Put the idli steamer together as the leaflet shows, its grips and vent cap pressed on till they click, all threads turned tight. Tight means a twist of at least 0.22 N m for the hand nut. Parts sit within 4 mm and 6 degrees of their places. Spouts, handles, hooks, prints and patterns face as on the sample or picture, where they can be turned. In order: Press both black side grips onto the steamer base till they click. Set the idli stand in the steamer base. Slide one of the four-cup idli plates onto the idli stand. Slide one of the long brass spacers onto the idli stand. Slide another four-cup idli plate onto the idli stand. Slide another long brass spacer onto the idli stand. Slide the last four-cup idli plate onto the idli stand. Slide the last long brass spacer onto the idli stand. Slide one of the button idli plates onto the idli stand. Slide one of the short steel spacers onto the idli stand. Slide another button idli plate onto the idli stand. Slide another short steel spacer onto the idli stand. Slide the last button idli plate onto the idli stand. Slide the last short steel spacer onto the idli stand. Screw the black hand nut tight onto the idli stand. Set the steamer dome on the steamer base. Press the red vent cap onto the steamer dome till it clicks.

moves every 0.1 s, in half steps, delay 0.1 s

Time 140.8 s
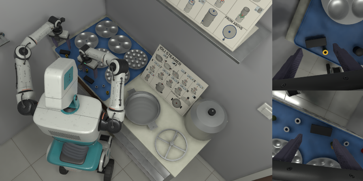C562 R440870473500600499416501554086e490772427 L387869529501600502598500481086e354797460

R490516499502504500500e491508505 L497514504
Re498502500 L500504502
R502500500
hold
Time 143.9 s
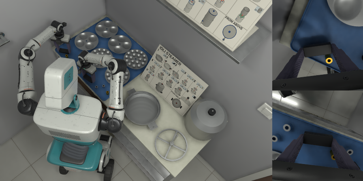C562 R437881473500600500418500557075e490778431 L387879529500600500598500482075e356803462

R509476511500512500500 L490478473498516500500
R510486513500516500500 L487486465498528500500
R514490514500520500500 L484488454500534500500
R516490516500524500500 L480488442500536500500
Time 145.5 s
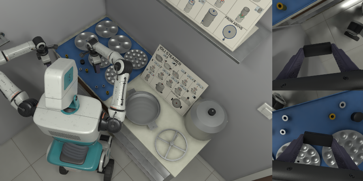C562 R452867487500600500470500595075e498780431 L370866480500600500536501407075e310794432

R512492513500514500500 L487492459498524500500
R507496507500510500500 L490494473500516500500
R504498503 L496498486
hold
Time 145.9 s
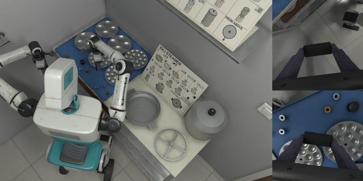C562 R454866489500600500479500598075e499780431 L367864472500600500520500402075e307796428

L500500500498500500500
L500500500
hold
hold
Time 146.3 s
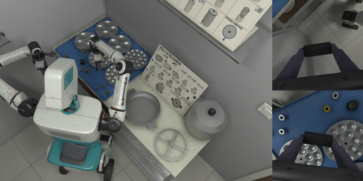C562 R454866489500600500479500598075e499780431 L367864472500600500520500402075e306797428

B500500496
B500500488
B500500480
R502500500 L502498500 B500500472
B500500465
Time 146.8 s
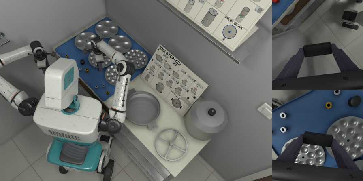C562 R460866488500600500484500599075e503780427 L372864474500600500515500401075e310797435

R502500500500502500500 B500500458
L502500502 B500500451
B500500444
B500500438
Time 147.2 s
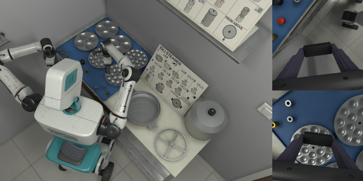C562 R477866482500600500498500600075e511780415 L388864481500600500502500400075e323796451

B500500434
B500500430
R502500499 L500498500502502499500 B500500426
B500500422
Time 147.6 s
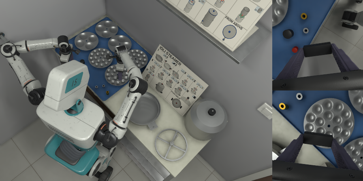C562 R500866469500600500519500598075e520780395 L413864486500600500481500402075e344796471

B500500420
L502500499 B500500420
B500500420
B500500420
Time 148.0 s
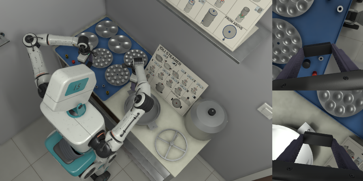C562 R522866450500600500540500592075e525780377 L440864485500600500459500409075e365796485

B500500420
B500500422
B500500426
B500500430
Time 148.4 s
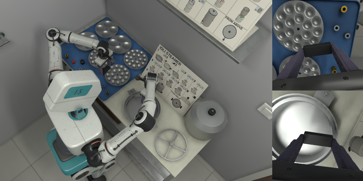C562 R540866424500600500561500579075e525780352 L470864478500600500438500422075e397796496

B500500434
B500500438
B500500444
R499498502 L497498501 B500500451
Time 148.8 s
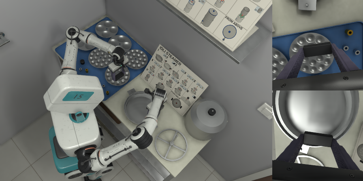C562 R549866399500600500576500565075e520780332 L492864466500600500423500436075e425796499

B500500458
B500500464
L500500500500498500500 B500500472
B500500480
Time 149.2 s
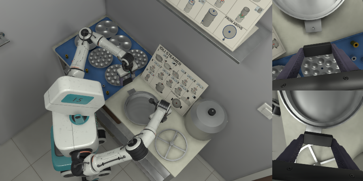C562 R553866380500600500585500553075e514780318 L506864456500600500415500448075e445796498

R500500502 L500500502 B500500488
L498500502
hold
hold
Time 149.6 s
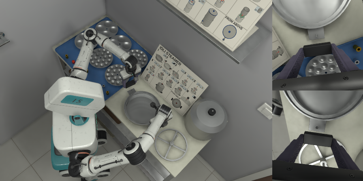C562 R554866377500600500587500550075e513780316 L509864453500600500413500450075e448797497

hold
R500502500 L500502500
R499510496 L501512496
R498520491500502500500 L502520492
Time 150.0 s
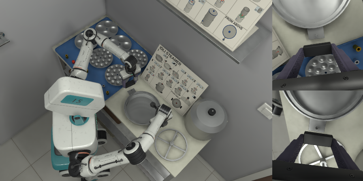C562 R553867376500600500586500550075e513780316 L509865453500600500414500450075e448797497

R500522492 L504520493500502500500
R499516494e508510491 L503514496
Re505508493 L500508498
hold
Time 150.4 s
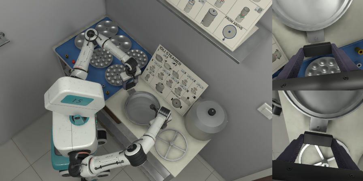C562 R553871375500600500587500549075e514782315 L509869452500600500413500451075e449797497

hold
R500500500
R498500502 L500500498
R492504511500502500500 L509502487
R484508521 L515506478
R483510523 L517508477
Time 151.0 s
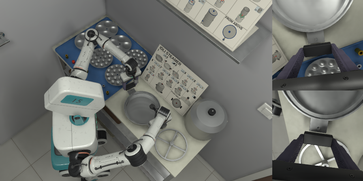C562 R552871377500600500587500549075e514782316 L510869450500600500413500451075e452796496

R486510520 L512510480
R494512511 L506512489
R497514504 L503512496
R500512500 L500512500
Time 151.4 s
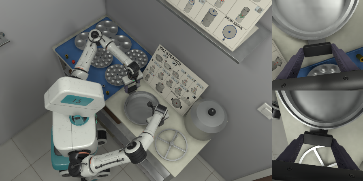C562 R550873380500600500587500549075e514783318 L513872447500600500413500450075e455796495

R500510500 L500510500
R500508500 L500508500
R500506500 L500506500
R500504500 L500504500
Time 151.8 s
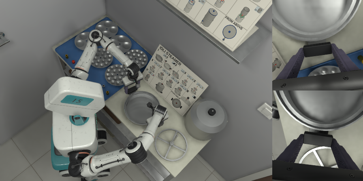C562 R550876380500600500587500549075e515784318 L513874447500600500413500451075e456797495

hold
hold
hold
R500506500 L500506500
R500514500 L500514500
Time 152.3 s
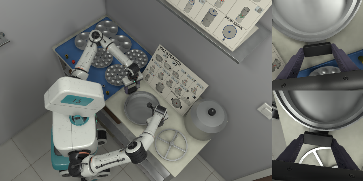C562 R550877380500600500587500549075e515785318 L513875447500600500413500451075e456797495

R500518500 L500518500
R500522500 L500520500
R500524500 L500520500500502500500
R500522500
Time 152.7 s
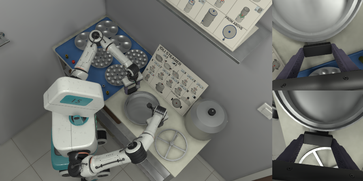C562 R550877380500600500587500549075e515785319 L513876447500600500413500450075e456797495

hold
hold
R500510500 L500508500
R500498500 L500498500e496494499
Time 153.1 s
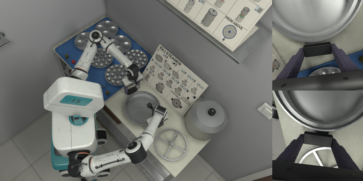C562 R550877380500600500587500549075e515785318 L513876447500600500413500451075e456798495

R500496500 L500494500
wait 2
R500498500 L500496500
R500500500500500500513 L500500500500500500513
hold
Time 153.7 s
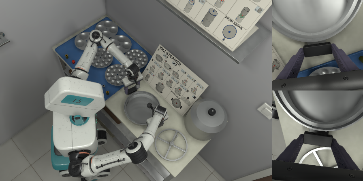C562 R550877380500600500587500548075e515785318 L513876447500600501413500451075e456797495

hold
hold
hold
hold
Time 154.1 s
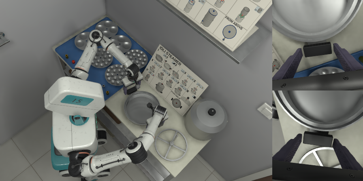C562 R550877380500600500587500549088e515785318 L513876447500600500413500451088e456797495

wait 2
R500474500 L500474500
R500446498500502500460 L500446500
R507430493504502501460e487472485 L498440500
R517426487509504504460e489476473 L498448498
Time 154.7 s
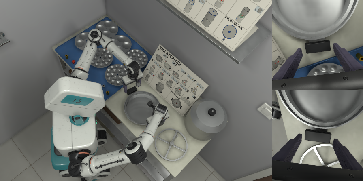C562 R550870380500600500588500548088e514783317 L513868447500600500413500451088e455795494

R531428476515508507500 L500470498
R542430465520510510500 L500490500
R549428461524510511465
R551426459526512511500
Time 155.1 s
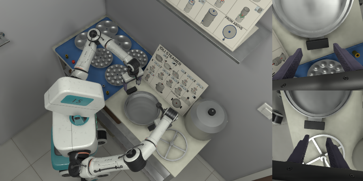C562 R559851373494598516591499541048e514780305 L513862447500600500413500451088e454793494

R553426458526512511500
R555430458528512512500
R555442458528512512500
R553458460525512509500
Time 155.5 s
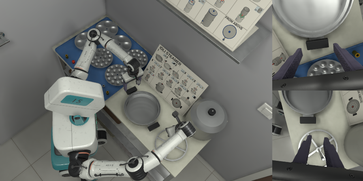C562 R571836363488592538595499532034e516785299 L513863447500600500413500451088e454793494

R541476469519510508500
R524488480513506505500
R512496492
hold
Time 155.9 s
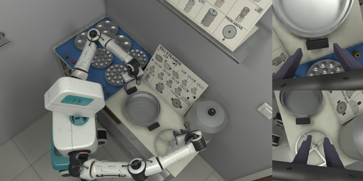C562 R577832358486586548596500528034e518789299 L513863447500600500413500451088e454793494

hold
hold
R500524502
R498548502
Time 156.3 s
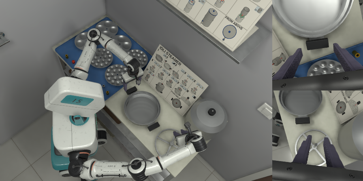C562 R577833358486587548596500528034e518790300 L513863447500600500413500451088e454793494

R500560500e503512476
R500558500
R500548500
R500532500
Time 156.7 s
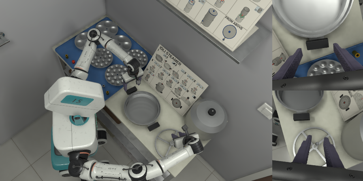C562 R577845359486587548596500528034e518792295 L513863447500600500413500451088e454793494

R500516500
hold
hold
R500500498500500502466
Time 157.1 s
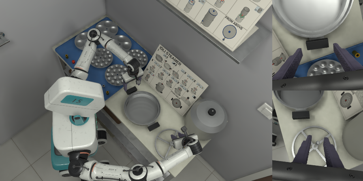C562 R577849359486587548596500528034e519794293 L513863447500600500413500451088e454793494

hold
R500500502500500500500
hold
hold
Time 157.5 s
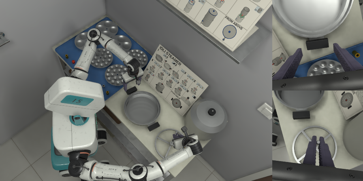C562 R577849358486587548596500528008e519794294 L513863447500600501413500451088e454793494

hold
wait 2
R502470500
R500440502
R491418513
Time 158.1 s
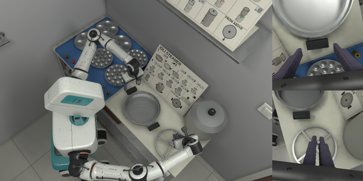C562 R577847358485587548596501528008e519794294 L513863447500600501413500451088e454793494

R481418523500502498500
R475440534502510498500 L500500500
R465468544502516500500e476460475
R451484560500522500500
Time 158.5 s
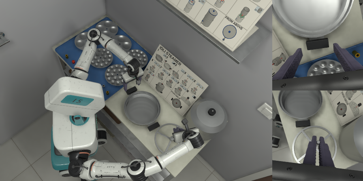C562 R573831365489587549597500523008e515784295 L513863447500600500413500451088e454793494

R440486578500524500500
R434488585500524500500
R434488585500524502500
R434490583500524502500e472454527
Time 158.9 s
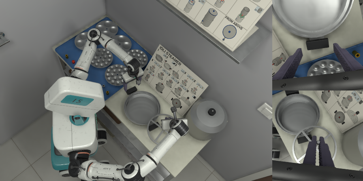C562 R562829379497587550600499506008e510777293 L513863447500600500413500451088e454793494

R434490585500524500500e468450538
R434488583500524500500e464452548
R435488581500524500500e462454556
R443492572500524500500e460458557
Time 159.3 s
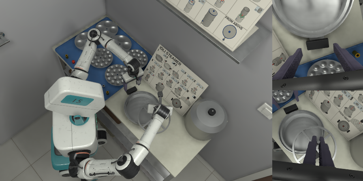C562 R547828398507587549599500487008e503767301 L513863447500600501413500451088e454793494

R451494564500524500500e458464555
R459500553500518500500e465476550
R465508542500510500500e478486540
R476516526e489494526
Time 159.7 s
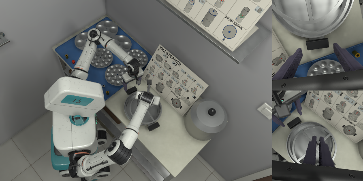C562 R536828413515587547595500470008e495759313 L513863447500600501413500451088e454793494

R487520514
R495512505500500500500
hold
R500496498
